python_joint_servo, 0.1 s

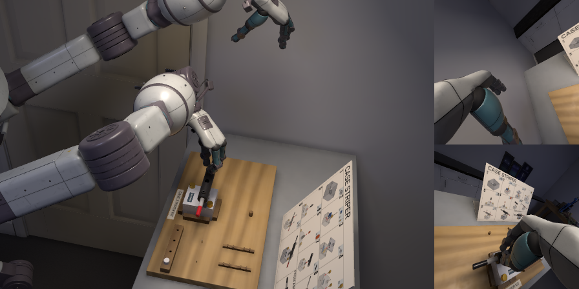R joints 154 11 -112 89 90 -103 132, 784 26 165, 3 -2 -100, 45 -89 3, 7, tips 21 43 154, 35 70 156, 9 71 154. L joints 149 12 -67 38 53 -105 9, 940 195 477, -16 34 -93, -99 -4 16, 119, tips 21 14 152, 30 -130 154, 6 -130 154. Torso joints 295. Base. Camera 548 -1090 1157, 17 76 -63, 98 -17 6
right.servo_j([2.686, 0.190, -1.947, 1.545, 1.571, -1.796, 2.310])
right.gripper.move(0.007)
right.move_thumb(0.021, 0.043, 0.154)
right.move_index(0.035, 0.070, 0.156)
right.move_middle(0.009, 0.071, 0.154)
left.servo_j([2.605, 0.205, -1.162, 0.656, 0.920, -1.837, 0.162])
left.gripper.move(0.119)
left.move_thumb(0.021, 0.014, 0.152)
left.move_index(0.030, -0.130, 0.154)
left.move_middle(0.006, -0.130, 0.154)
torso.move(0.295)
base.move(0.000, 0.000, 0.000)

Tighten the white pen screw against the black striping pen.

right.servo_j([2.706, 0.269, -1.936, 1.666, 1.453, -1.649, 2.081])
right.gripper.move(0.009)
right.move_index(0.035, 0.071, 0.156)
right.move_middle(0.009, 0.073, 0.154)
left.servo_j([2.606, 0.203, -1.163, 0.655, 0.920, -1.837, 0.162])
left.move_thumb(0.021, 0.013, 0.152)
